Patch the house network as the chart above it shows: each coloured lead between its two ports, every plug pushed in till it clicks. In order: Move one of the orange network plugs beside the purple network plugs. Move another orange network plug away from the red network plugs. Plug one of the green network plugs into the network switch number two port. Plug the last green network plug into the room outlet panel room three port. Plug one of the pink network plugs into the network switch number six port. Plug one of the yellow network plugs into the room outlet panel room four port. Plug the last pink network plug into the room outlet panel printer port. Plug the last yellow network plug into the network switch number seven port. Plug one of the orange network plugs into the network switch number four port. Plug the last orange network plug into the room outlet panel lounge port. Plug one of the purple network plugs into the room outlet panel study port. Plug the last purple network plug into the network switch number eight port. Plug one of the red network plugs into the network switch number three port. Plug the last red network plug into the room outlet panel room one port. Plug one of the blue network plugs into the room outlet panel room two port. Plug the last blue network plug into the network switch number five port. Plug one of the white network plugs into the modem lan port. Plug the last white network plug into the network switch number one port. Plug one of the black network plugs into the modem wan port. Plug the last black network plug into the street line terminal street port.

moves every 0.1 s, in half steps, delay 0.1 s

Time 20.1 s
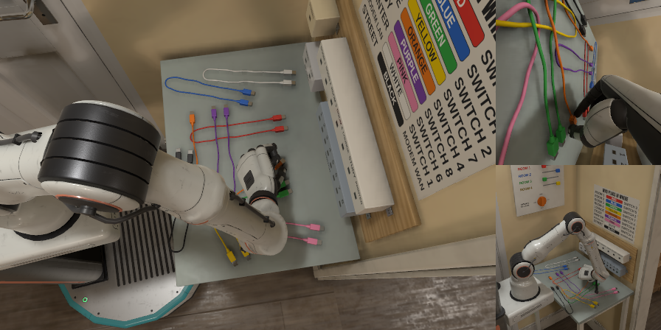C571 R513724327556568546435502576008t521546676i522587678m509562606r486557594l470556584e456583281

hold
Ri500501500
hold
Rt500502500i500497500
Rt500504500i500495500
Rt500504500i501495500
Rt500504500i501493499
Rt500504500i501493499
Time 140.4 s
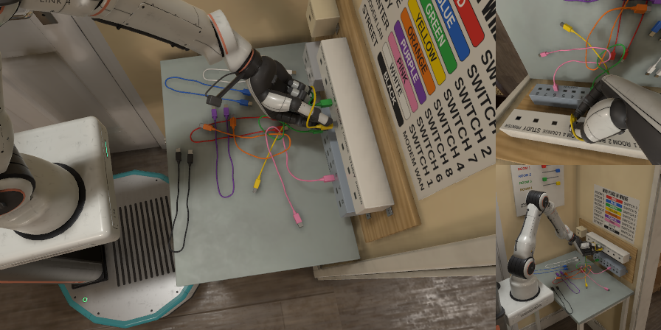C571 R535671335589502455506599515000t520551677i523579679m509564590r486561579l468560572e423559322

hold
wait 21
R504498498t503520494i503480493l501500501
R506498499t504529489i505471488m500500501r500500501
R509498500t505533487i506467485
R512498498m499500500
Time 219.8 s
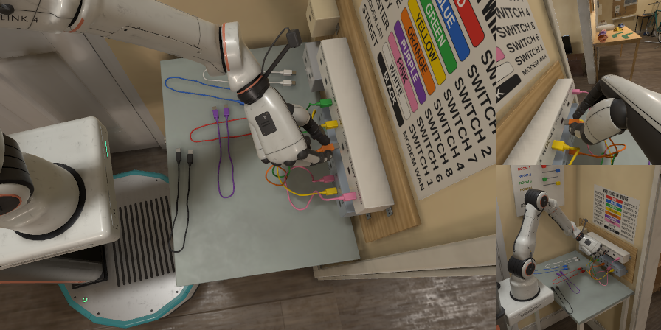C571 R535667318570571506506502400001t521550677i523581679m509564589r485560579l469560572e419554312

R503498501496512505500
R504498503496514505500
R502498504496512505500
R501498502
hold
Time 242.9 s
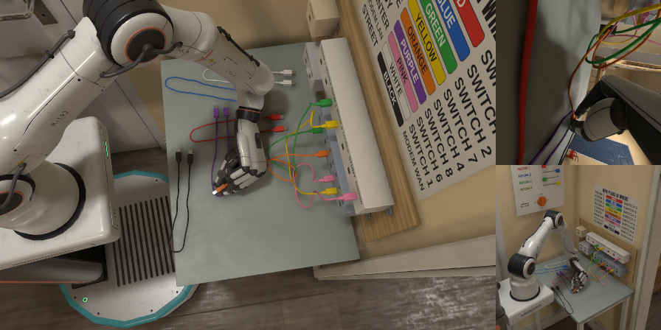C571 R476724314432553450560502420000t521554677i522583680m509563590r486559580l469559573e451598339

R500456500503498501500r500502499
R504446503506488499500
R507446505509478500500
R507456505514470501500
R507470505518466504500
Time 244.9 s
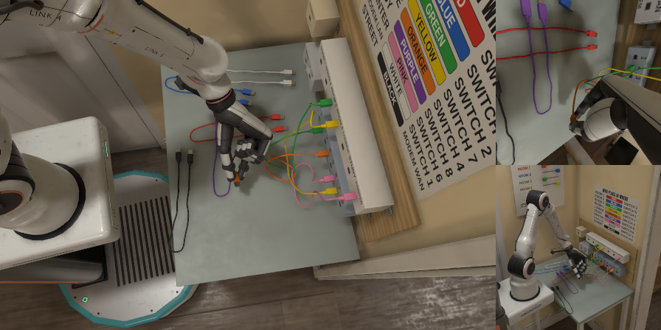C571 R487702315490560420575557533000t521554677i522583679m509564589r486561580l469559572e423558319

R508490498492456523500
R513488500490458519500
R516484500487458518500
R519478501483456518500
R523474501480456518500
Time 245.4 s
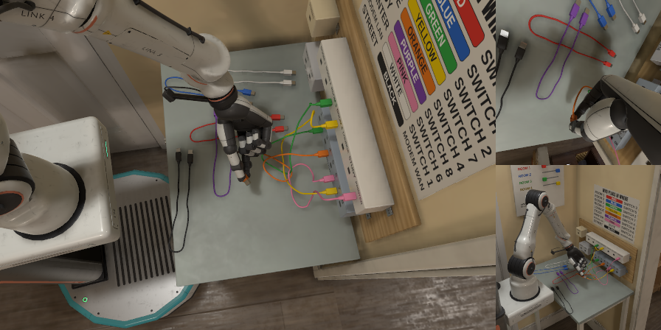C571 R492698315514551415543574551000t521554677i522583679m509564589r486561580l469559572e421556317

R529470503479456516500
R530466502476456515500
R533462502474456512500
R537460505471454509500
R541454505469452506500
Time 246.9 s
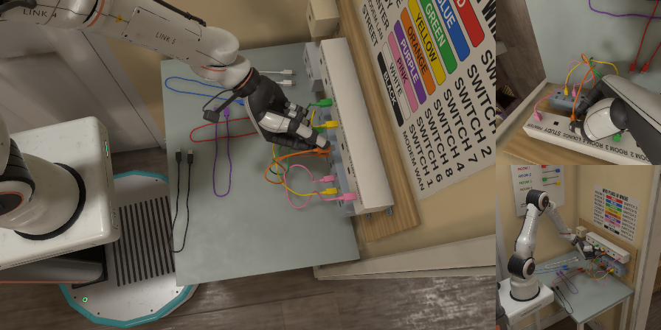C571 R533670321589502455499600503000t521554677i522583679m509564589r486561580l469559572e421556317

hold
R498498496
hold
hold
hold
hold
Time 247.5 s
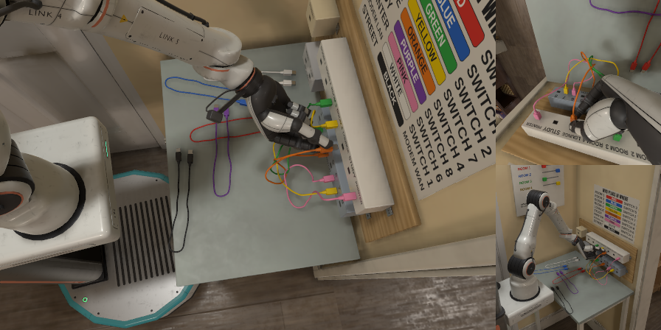C571 R534670321589502455499600503000t521554677i522583679m509564589r486561580l469559572e423557317

R499500498
R505500497503500496500
R511500499504500495500
R511498499503500496500
R509498500
R509498500
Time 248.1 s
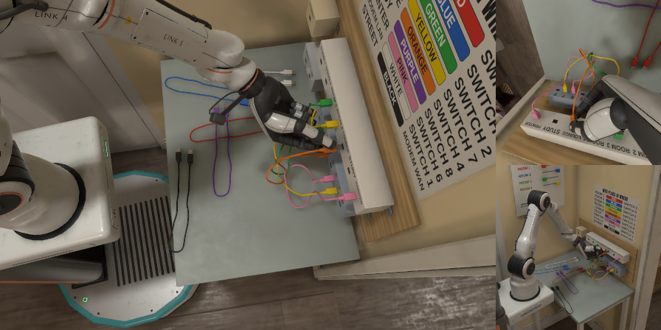C571 R536670321589501455502600504000t521554677i522583679m509564589r486561580l469559572e424558317

R509498500
hold
hold
hold
R504498498t502517494i504479493m500500501
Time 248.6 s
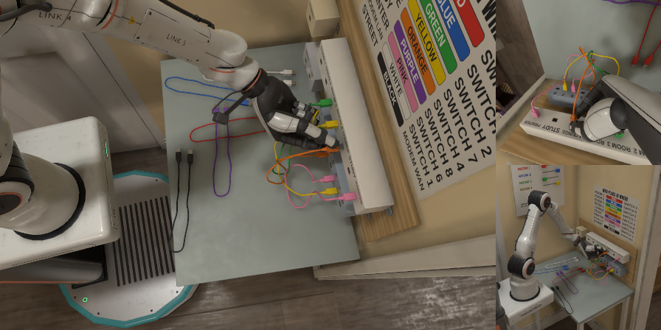C571 R537670321589500455502600504000t521554677i522582679m509564588r486561580l469559572e425558318

R506498499t503526490i506470488m500500502r499500501l501500501
R509498500t503531488i506466486m500500501r499500500
R512500498i501466485
R516500496r500501499l500500499
R521498500
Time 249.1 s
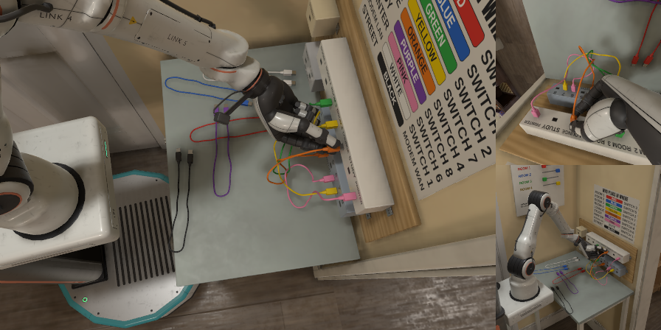C571 R538670321589501455502600505000t520554677i525581679m510564589r485560580l469559573e425558318

R522496502
R526496502
hold
R519496501
hold
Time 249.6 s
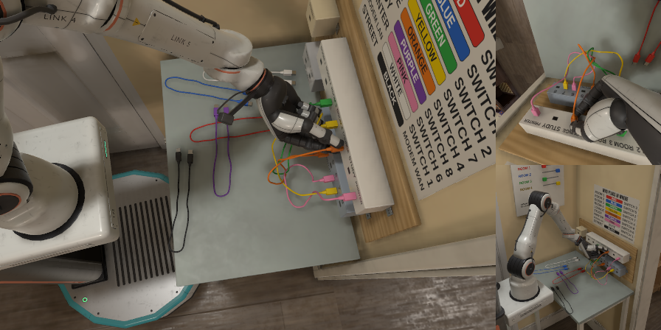C571 R540670321589501455501600505000t519554677i524581679m510564588r486561579l469559572e426559318

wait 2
R509498500t505527490i504470488m499500501
R499500498t505525491i504472489
R499500498t504517494i502479492m500500503r500499502l501499502
R499500498t503503498i500494497m500498511r500497509l501498504
Rt502494500i498503499m500498516r500497508l501497510
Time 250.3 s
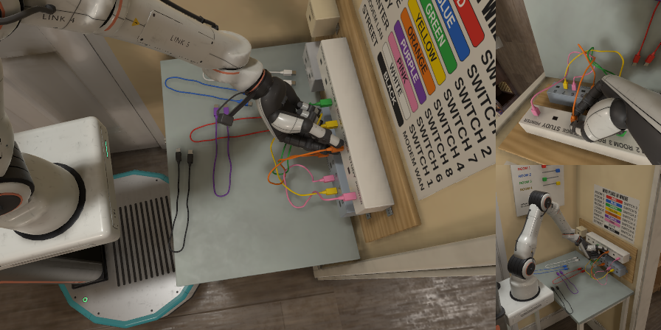C571 R540670321590501456502600505000t519554677i526582680m509564588r486561580l469559572e425559317

Rt503493500i498505499m499499515r500498511l501498506
Rt503493500i498505499m499501512
Rt501496500m499502508r500499504l500500502
Rt500499500i500501500m499502506r500500502
Rt500501500l500500502
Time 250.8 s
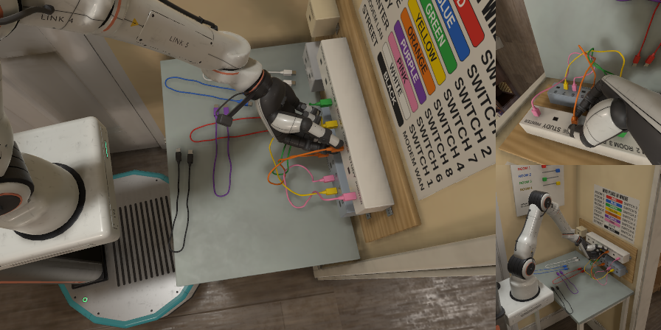C571 R539670321590501456501600505008t522546676i522587678m509561606r486557593l469556581e425558317

R496500502i500499500l501500502
R489498506t500501500l501500502
R475492513
R462484518m500501501
R443464517502502499500m501500500
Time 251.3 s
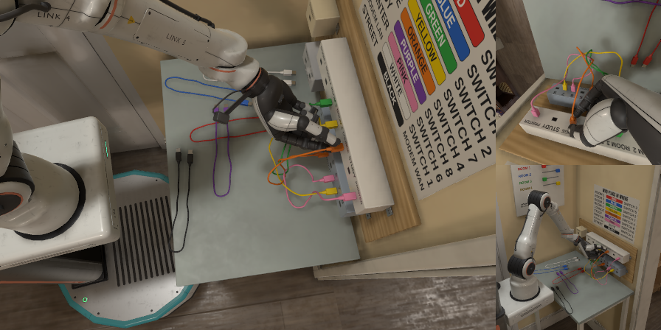C571 R537669322590501456501600505007t522547677i522587678m508562609r486557594l470556584e424558317

R425450513506506499500t499499500i499501500m501500498l500499501
R411464512521516497500m500499497
R407494514539528497500t500499500
R414524522554538498500
R419542528561544499500
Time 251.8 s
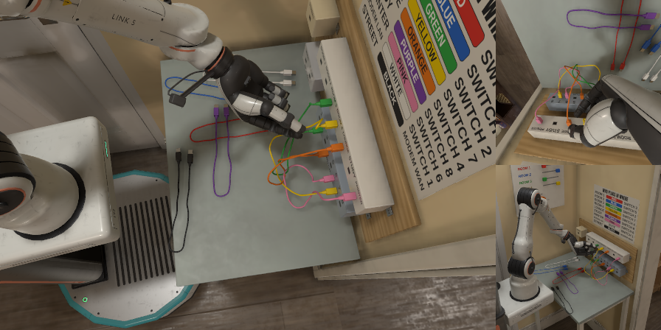C571 R516663327584508447504598521008t521546677i522587678m509562607r486557594l469555585e408550312

R423550535562548501500
R425552538562550501500
R428552544561552503500
R430552547563552507500
R439556551565550510500
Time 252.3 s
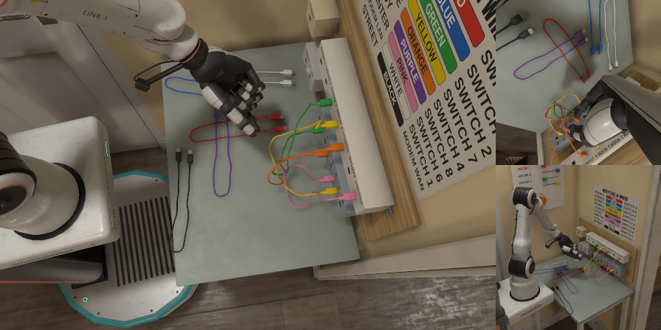C571 R494677336557543430525573564008t522546677i522587678m509562606r486557594l469555585e403549311

R452560549562546514500
R475564538560530518500
R499564523557512517500
R513562502550496516500i501501500
R513558491544486515500
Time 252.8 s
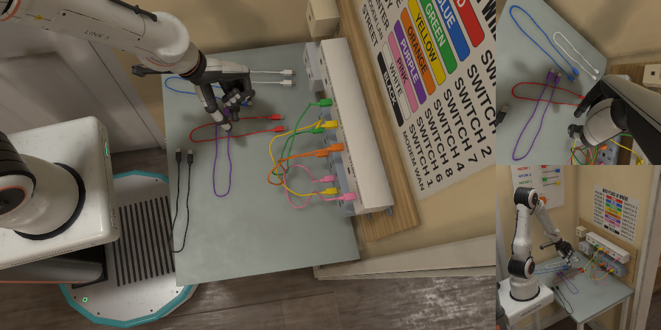C571 R484696349528582450542536583008t522546677i522587678m509562606r486557594l469555585e406549311

R499554498550494516500
R478546514555510522500
R465534528557528530500i499500500
R459524538556540536500
R463514545552548538500
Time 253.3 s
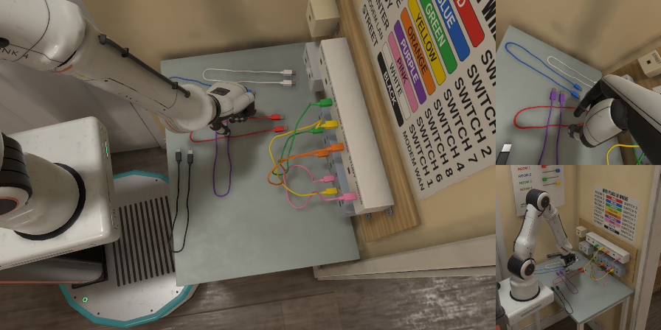C571 R480711354510599492543503590008t522546677i523587678m509562606r486557594l469555585e421554308

R468508545547550540500
R475504541546552543500
R481502533543554542500
R490506519541552542500
R497512504537548539500
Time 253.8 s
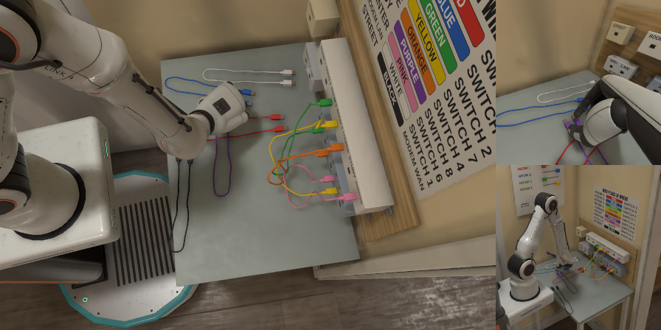C571 R471713369479588542584494554008t522546677i522587678m509562606r486557594l469555585e435563311

R501524481530536529500
R501534463518522516500
R501530463508512507500
R497520474504504503500
R497510486
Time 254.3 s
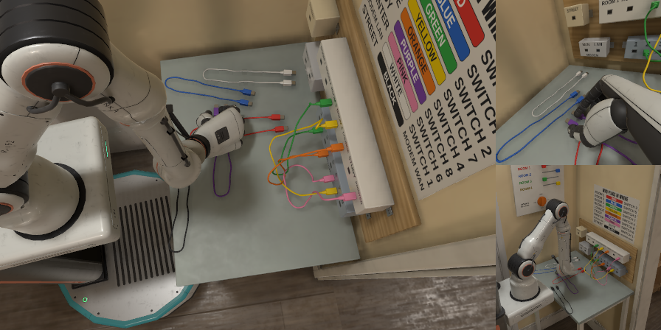C571 R471718365477574563595502532008t522546677i522587678m509562606r486557594l469555585e446571308

hold
hold
R495506498500498500500
R492514498
R495516498
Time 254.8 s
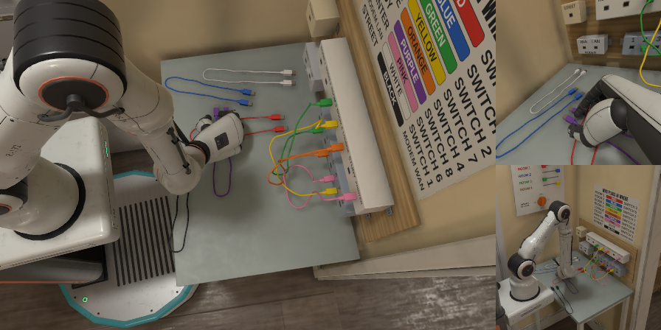C571 R470721364476573564594503533008t522546677i522587678m509562606r486557594l469555585e449574307

R499514498
R504508500
R507502501
R503498505i501500500
R499498510
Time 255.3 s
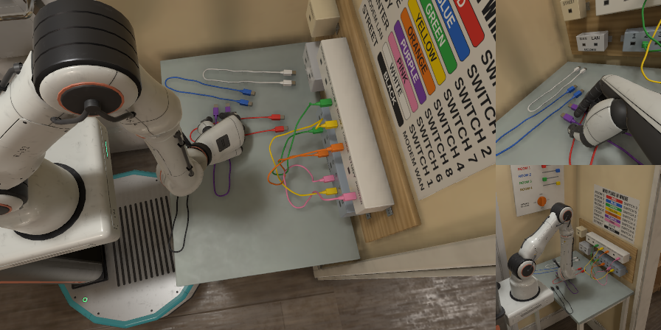C571 R471724364476573564594503533008t522546677i522587678m509562606r486557594l469555585e451577307

R499498514
R497498515
R496498514i499501500
R498498513
R499500507
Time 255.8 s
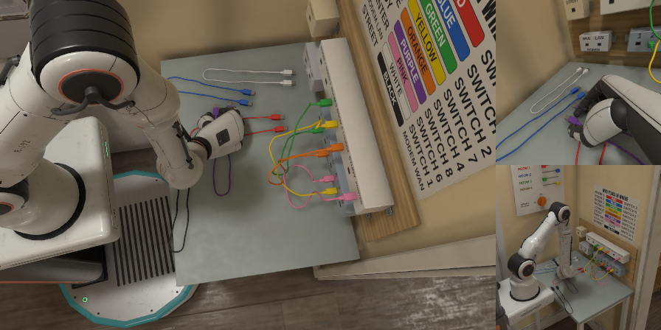C571 R471724368476573564594503533008t522546677i523587678m509562606r486557594l469555585e450577310

R498502501i499500500
hold
R499500498
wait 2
R499502498t499500500i499501501
hold
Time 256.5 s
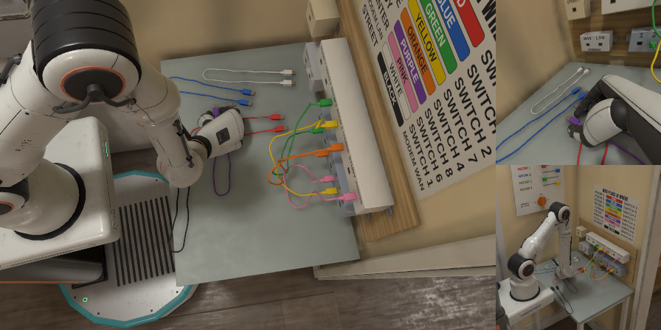C571 R471724369476573564594502533008t522546677i522587678m509562606r486557594l469555585e450577311

R499504498i499502501
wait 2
R497502499i499503500
Rt499503500i499498500
Rt499505500i500496500
hold
R497502499t500505500i501494500
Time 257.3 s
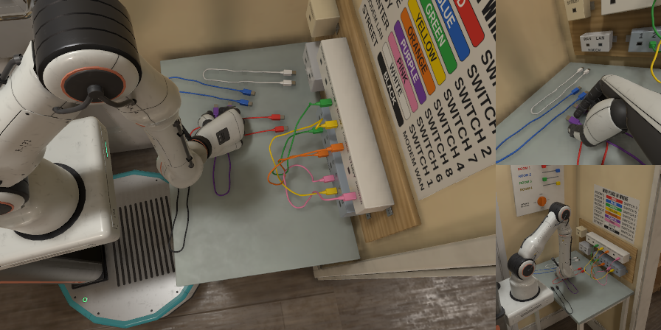C571 R471724369476573564594502533005t522548677i522585678m509562606r486557594l469555585e450577311

Rt500502499i501496499m500500499l501500499
Rt500506498i501493498m500500496r500500497l501501497
Rt500509497i501491497m500499495r500500496l501501496
R497502499m500500495r500500496l501501496
Rt500510497i501491497m500500495r500500496l501501496
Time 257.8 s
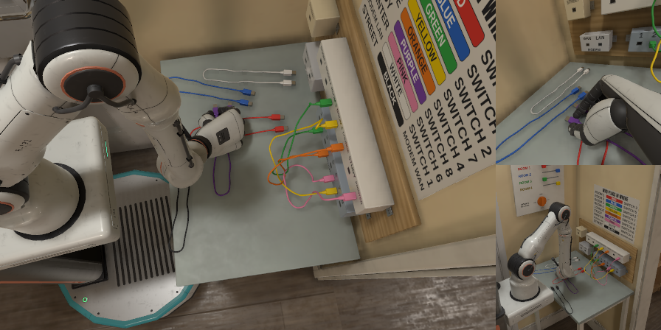C571 R471724369476573564594502533002t522549676i523582678m509562603r486557592l470556582e450577311

R499504498t500509498m500500496r500500496l501501496
Rm500500496r500501496
Rm500500496r500501496l500501497
hold
R497502499500500500500t500510497i501490497m500500496r500501496l500501497
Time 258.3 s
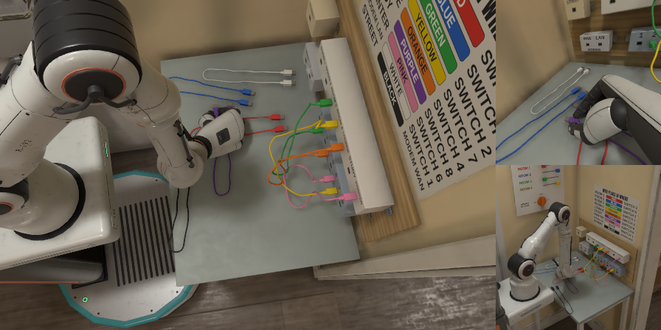C571 R471724369476573564594502533001t522550677i523582678m509562596r486558586l470557577e451577311

R497498499t500512496i501489496m500500496r499501496l500501497
R497490499i502488496m500500496
R499474498t501512496m500501497r499502498l500501498
R501460493t502508498i501492497m500501497r500502498
R505452472500504500500t503507499i501493498m500501498
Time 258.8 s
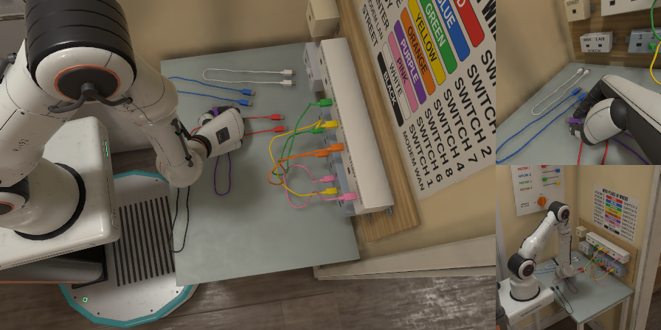C571 R471722368476573564594503533000t520551676i523582678m509563591r486559581l469559573e449575311

R512452450503508501500t503508498i501492497r500501499
R520466428503512501500t503510497i501490497
R525482411503516501500t502511497i501489497
R527492403504516503500t503512496i502488496
R526496402505516502500i502487496
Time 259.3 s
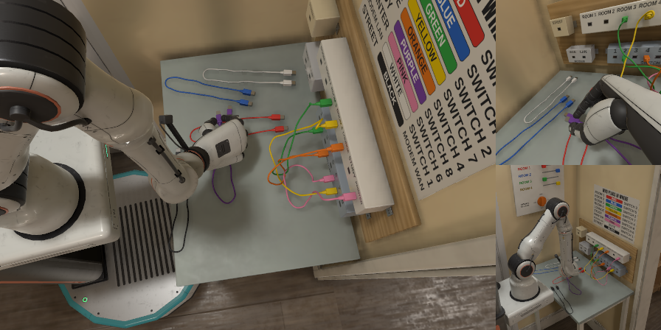C571 R475712354482572567597502524001t521551676i522583678m509564589r486560579l469559572e442566298

R526496402504518500500
R526496402503518501500
R527496403501518502500
R528498401503520501500
R528498405503520501500
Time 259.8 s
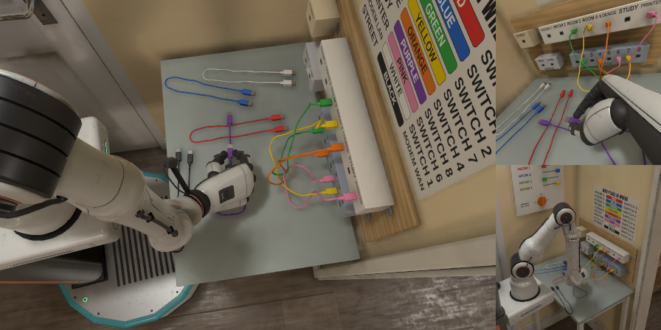C571 R483710327493570571600502507001t522551676i523582678m509564589r486560579l469559572e441567278

R531496406503520501500
R535496406503524501500
R536496407503528501500
R541498416502532499500
R550498425502538499500
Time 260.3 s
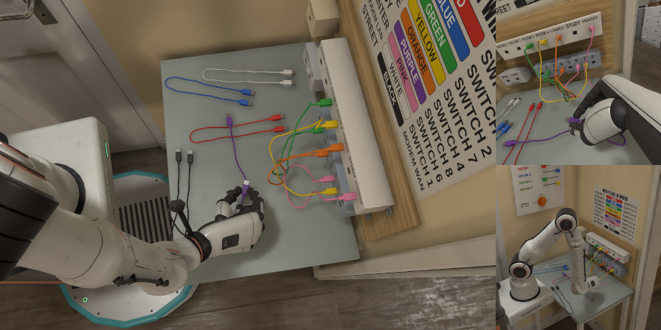C571 R492709301509567574599503485001t522551676i522582678m509564589r486560579l469559572e437568264

R557498446502546499500
R560498468502554499500
R553496492500552500500
R548490504498550501500
R544484510496548500500
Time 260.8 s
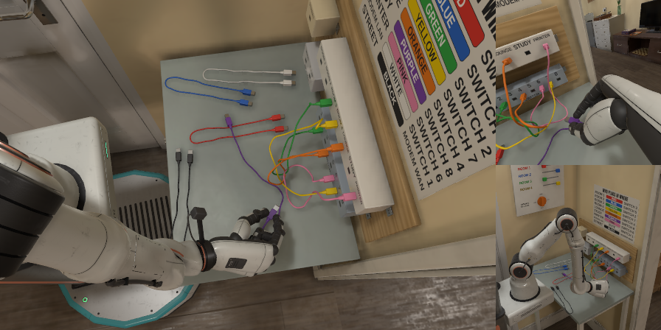C571 R509708288539565566584503446001t522551676i522582678m509564589r486561579l469559572e439568267

R541476512494546501500
R535472515495546503500
R533468514496544505500
R533468514494540506500
R542468518494538506500
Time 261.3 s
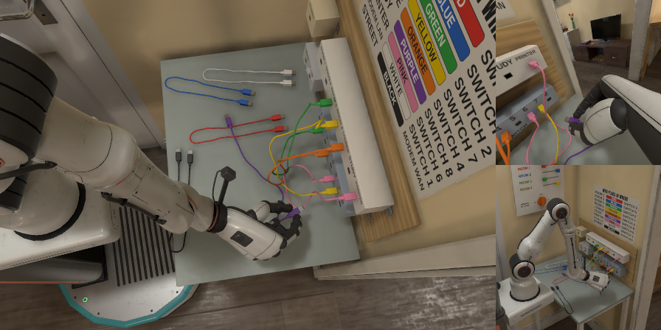C571 R522701289562568540552503414001t522551676i522582678m509564589r486561579l469559572e435560293

R547474520497534506500
R554486521498524505500
R556496515499514503500
R544502510
R526502506
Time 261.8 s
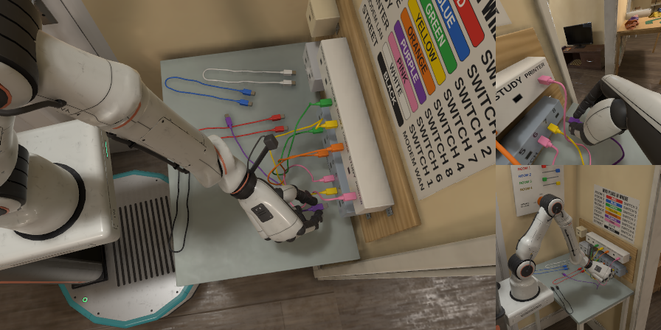C571 R536697292566571524531504405001t522551676i522582678m509564589r486561579l469559572e436562301

R510500501t501511497
Rt500508498i501491497
Rt500504499i501494498m500500501
Rm500500502r500500501l501499501
R498496501500502500500t501505499m500500503r500500502l501499502
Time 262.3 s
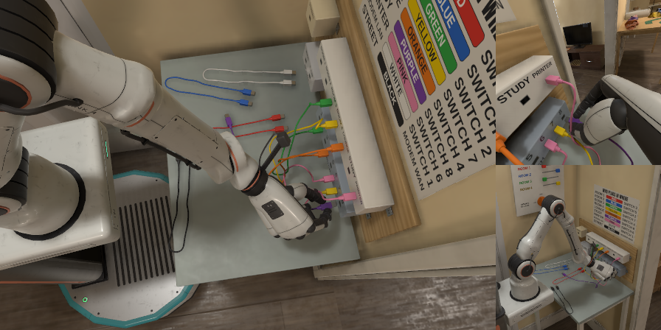C571 R538698293566571524531503405002t521550676i522582678m509564589r486561579l469559572e437562301

R501496502497510499500
R505494504495516498500
R507496505t501506498i501493498
R508498502498504501500t501507498i501492498
R508500502t501506498i501493498m500500499r499500499l500500499
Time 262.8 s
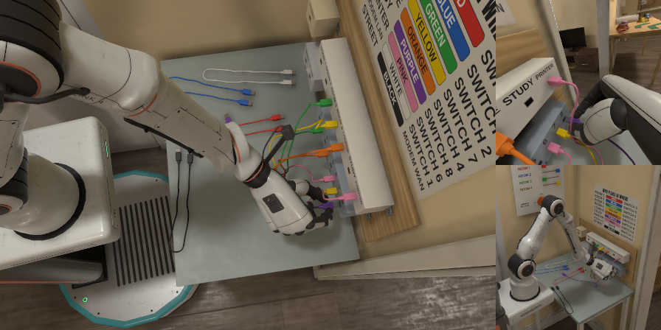C571 R539697293568571517524501403002t521550676i523583678m509564592r486560582l469558574e438563304

R508500502t501505499i501494498l501500500
Rm500499500r499500500
Rt501506499i501493498r500500501l501500501
Rt501507499i501492498r500501500
Rt501508498i501491497m500501499r500501499l500500499
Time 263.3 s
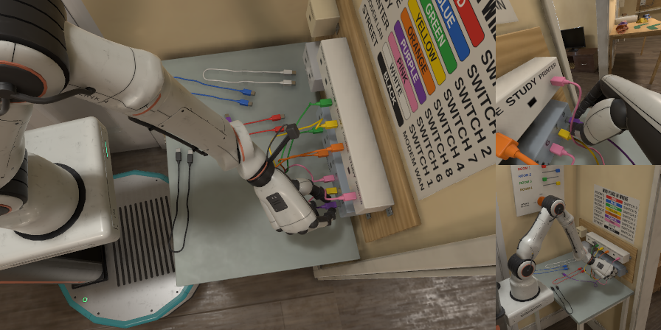C571 R541697294568571517523501403001t521550676i523583678m509563591r485560582l469559574e438564304

Rt501510497i501489496m500501498r500501498
Rt502511497i502488496l500501498
Rt502510497i502489497r500501498
Rt502509498i502491498m500500499
Rt502510497i501489497
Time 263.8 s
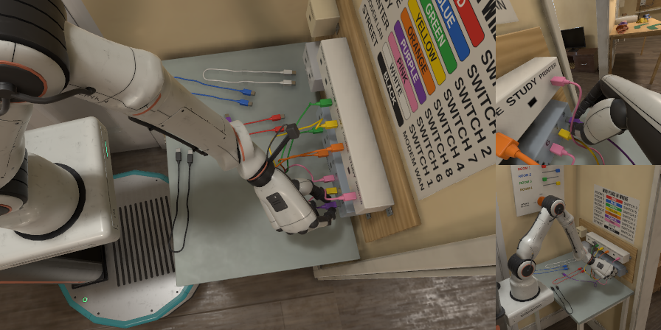C571 R541697294568571517523501403001t520551676i523582678m509564590r486561580l469559572e438564304

R502498499t503517495i503482494m500500501r500499501l501499501
R504498500t504527490i505472489
R508500502t504529489i505470487m500500501l501500501
R511500503t504529489m500500499r500501499
R515498508l500501499
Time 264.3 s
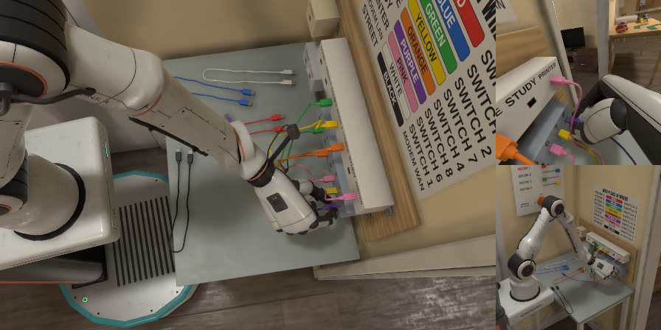C571 R541697293568572517523501403000t521553676i530582679m509564590r486560581l469559573e439564304

R509500504t504518493i494483492
R508500502i494487493
R510500501t505488506i492511505m499498516r500496514l502496513
Rt508489507
R504498500t509491506i496510505l501497510
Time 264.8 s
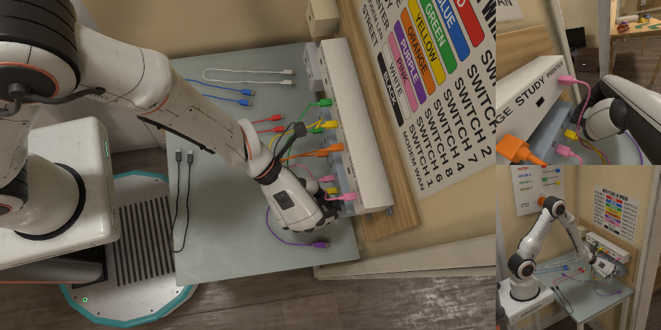C571 R544698295568572517523501403000t512568671i527566673m509563592r486560582l469558574e440565305

Rt511494504i498505503
Rt511496504i499503503
Ri499503502
Rt511497503i499502501
Rt512502500i500497499m500500499r500500499l500500499
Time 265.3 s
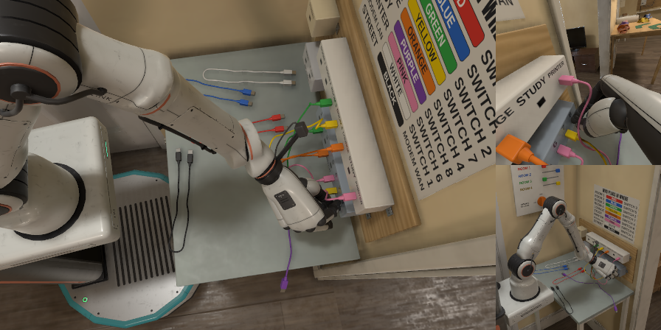C571 R545698295568571517523501403000t510567674i525568677m508562605r486557593l470555585e440566305

Rt513513496i502486494m501500496r500500496l501501497
Rt514523491i504476489m501500495l501501496
Rt514524490i504476488m500500495r500500496l501501496
Rt514523491m500500495r500500496l501501496
Rr500500496
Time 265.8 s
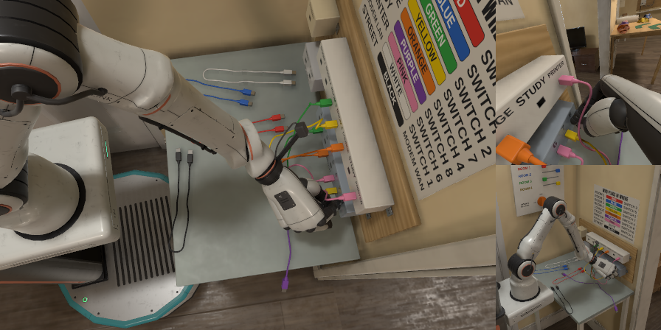C571 R545698295568571517523501403000t510569673i526565676m509562601r486557589l470556581e441566305

Rm500500496r500501496l500501497
Ri503481490m500500496r500501496l500501497
Rm500500496r500501496l500501497
R498496501m500500496r499501496l500501497
Rm500500496l500501497
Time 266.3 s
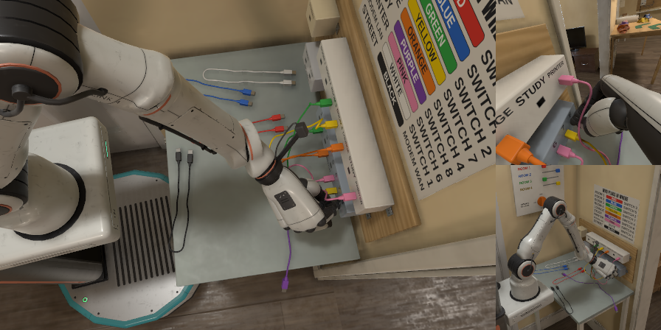C571 R545698295568572517523501403000t510570673i526563675m509564596r486558583l470558575e441566305

Rm500500496r499502498
Rm500500496l500501499
Rm500500496r500502499
Rr500502499
hold
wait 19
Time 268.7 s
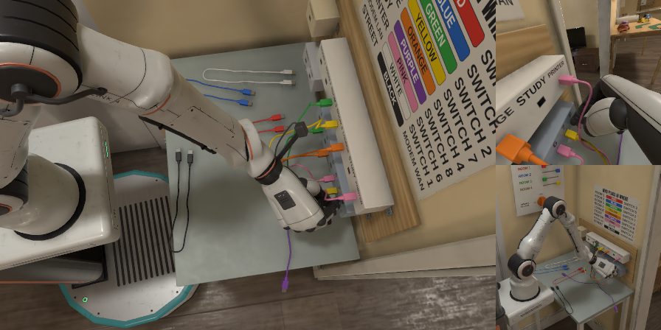C571 R545698295568571517523501403000t510570672i526563675m509565590r486561580l469560573e440566305

hold
hold
hold
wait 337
R492494498t514519493i503483492
R481490494t514517494i503485493
